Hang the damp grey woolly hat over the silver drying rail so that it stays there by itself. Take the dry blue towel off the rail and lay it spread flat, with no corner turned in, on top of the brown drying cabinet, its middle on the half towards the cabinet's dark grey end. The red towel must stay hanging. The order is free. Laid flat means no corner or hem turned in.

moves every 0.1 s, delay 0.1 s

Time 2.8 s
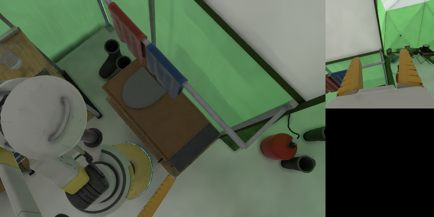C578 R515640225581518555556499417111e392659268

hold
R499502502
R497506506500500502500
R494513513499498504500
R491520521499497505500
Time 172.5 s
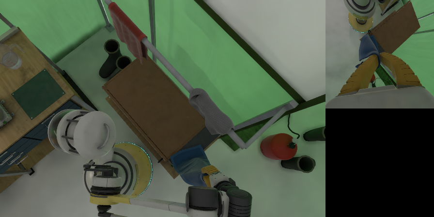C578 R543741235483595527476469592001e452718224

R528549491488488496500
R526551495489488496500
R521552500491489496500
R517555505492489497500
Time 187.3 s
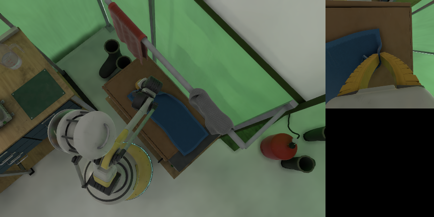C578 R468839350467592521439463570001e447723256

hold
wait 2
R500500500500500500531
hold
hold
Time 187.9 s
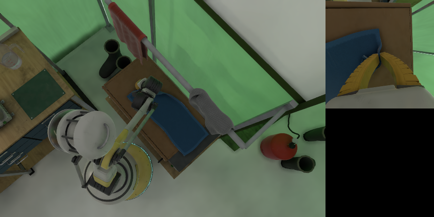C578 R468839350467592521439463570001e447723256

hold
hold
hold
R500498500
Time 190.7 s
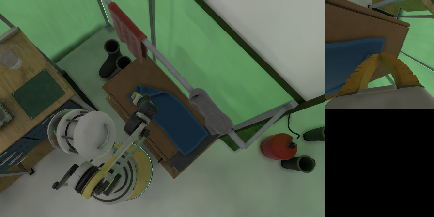C578 R466830337474582550418454533000e435716232

R505508495513489480500
R504508494512489480500
R504507494511489480500
R504507495510490480500
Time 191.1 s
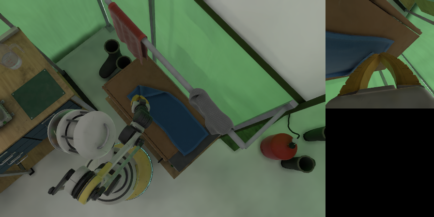C578 R468833335487577562404474511000e432716228

R504507496509491481500
R503505497506493485500
R502503498504496490500
hold
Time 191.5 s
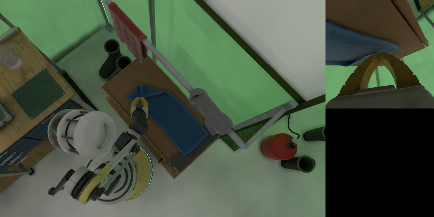C578 R470835333497572570400498498000e432716228

hold
hold
R501502500
R501505501
R502509503
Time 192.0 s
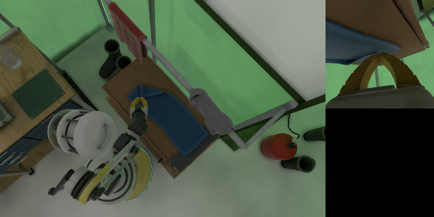C578 R469836333498571570400500497000e432716228

R503510506
R504509509
R505506512
R506503517
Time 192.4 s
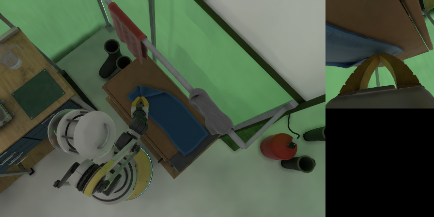C578 R471839335498571571400500498000e437717235

R507501520
R507500523
R508499523
R508499524
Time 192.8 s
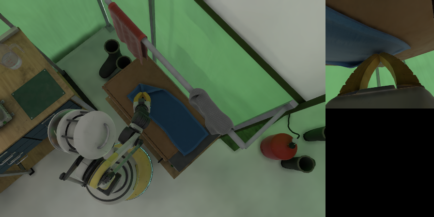C578 R473840343498571570400500498000e440718241

R508499525
R507499525
R508499524
R508499524
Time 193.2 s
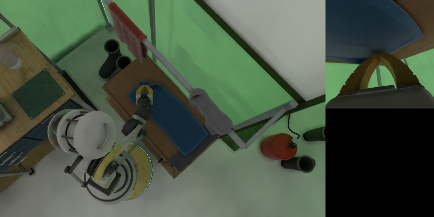C578 R476840353498571570400500497000e443719247

R508500524
R508500524
R508499524
R508498524
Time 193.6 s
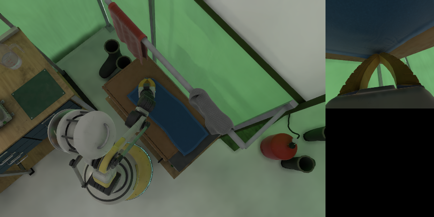C578 R480840363498571570400499497000e446722253

R507497523
R506490519
R504482514
R502474508
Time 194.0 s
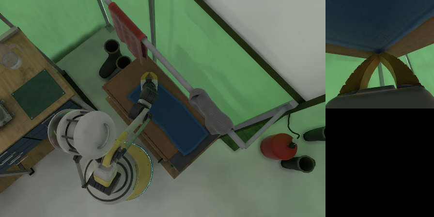C578 R483838373498571570400499497000e448724258

R501471504
R501476502
R500484501
R500492501
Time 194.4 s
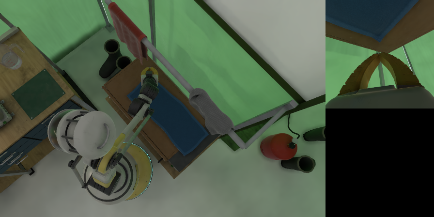C578 R483827375498572570400500498000e444721252

R500497500
hold
hold
R500498496500499500540
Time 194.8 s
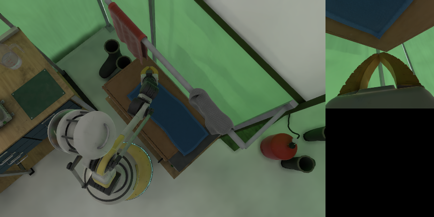C578 R484825375498571570400500498000e444720251

R499495491500499500540
R499490483500500500540
R498486477500500499540
R498481468500500500540
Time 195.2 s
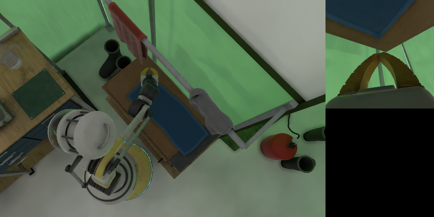C578 R483823372498571570400500497000e442719247

R498479464500500500540
R498478461500499500540
R499479458499499500540
R500481455498497500531
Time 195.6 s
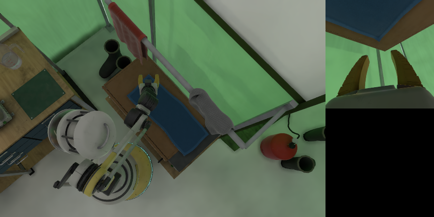C578 R483815357498571570400500496080e434716232

R500484453497496499500
R501486450497495500500
R502487447496494500500
R503487445496493500500
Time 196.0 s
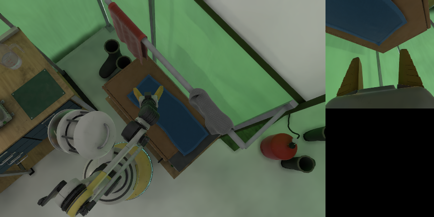C578 R483807338494574567400500491111e423717216

R502487446497494500500
R503487445498495501500
R503487445499496501500
R503488445500498501500
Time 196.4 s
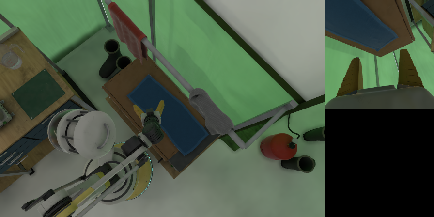C578 R484802315489576564401500483111e409720208

R503487445501499501500
R503487445502501501500
R504488447503503500500
R503489452503504500500
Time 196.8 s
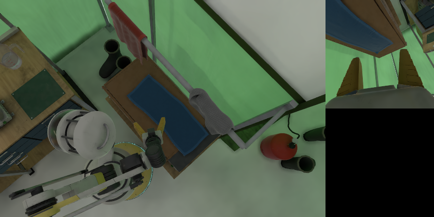C578 R485796292487574566402499482111e392725210

R502491460503504500500
R503494472502503500500
R502495482501502500500
R501497492500501500500
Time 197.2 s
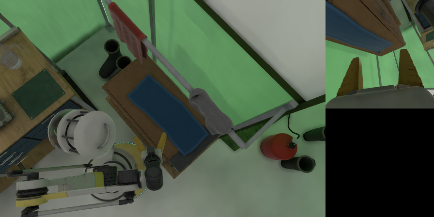C578 R486792275491571570401500487111e382730222

R501500497
hold
hold
hold
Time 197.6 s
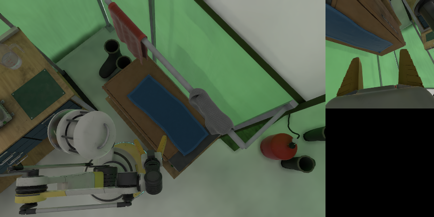C578 R486792273492570571401500488111e381730223

hold
hold
hold
hold
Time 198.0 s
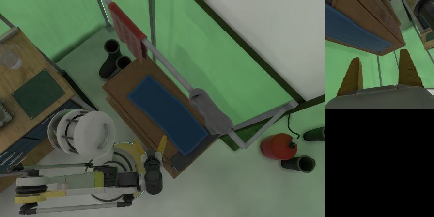C578 R486792273492571570401500488111e381730223

hold
hold
hold
hold
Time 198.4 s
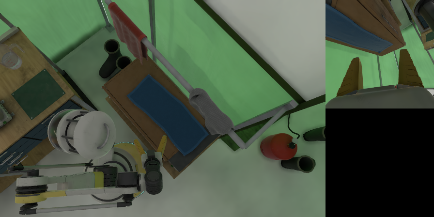C578 R486792273492571570401500488111e381730223

done
